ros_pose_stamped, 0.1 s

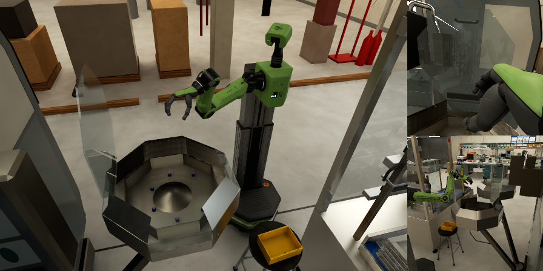R 451 -650 1476, 48 -37 -79, -21 -93 31, 51, tips 15 14 124, 21 80 125, 4 80 125, -12 80 121. Camera 1379 -743 2072, -78 18 -61, 22 97 0
pose: {position: {x: 0.4507, y: -0.6496, z: 1.4762}, orientation: {x: 0.945, y: -0.059, z: 0.265, w: 0.180}}
gripper: {position: 0.0511}
thumb: {thumb_x: 0.0151, thumb_y: 0.0137, thumb_z: 0.1244}
index: {index_x: 0.0210, index_y: 0.0796, index_z: 0.1249}
middle: {middle_x: 0.0040, middle_y: 0.0800, middle_z: 0.1251}
ring: {ring_x: -0.0122, ring_y: 0.0802, ring_z: 0.1212}

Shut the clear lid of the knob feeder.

pose: {position: {x: 0.4179, y: -0.6891, z: 1.4959}, orientation: {x: 0.944, y: -0.089, z: 0.260, w: 0.184}}
thumb: {thumb_x: 0.0153, thumb_y: 0.0136, thumb_z: 0.1236}
index: {index_x: 0.0210, index_y: 0.0798, index_z: 0.1249}
middle: {middle_x: 0.0040, middle_y: 0.0801, middle_z: 0.1250}
ring: {ring_x: -0.0121, ring_y: 0.0804, ring_z: 0.1212}
